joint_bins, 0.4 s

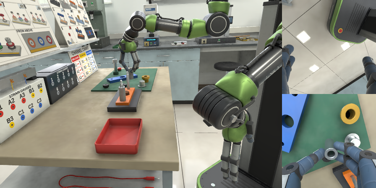R joints 35 -2 104 -17 -68 -152, 414 -490 889, -1 3 -100, -47 88 4, 14, tips 0 -14 144, 12 17 146, -12 15 146. L joints -13 28 31 16 -113 25, 418 115 741, -30 7 -95, -94 -19 28, 126, tips 0 75 145, 12 -74 147, -12 -74 147. Torso joints 716. Base. Camera 884 341 1114, -50 -79 -36, -83 55 -5

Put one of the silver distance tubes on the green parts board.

130 127 116 130 141 125 1 128 128 128 128 128 128 128 128 128 128 128 128 128 128 128 255 128 128 128 128 128 128 128 128 128 128 128 128 128
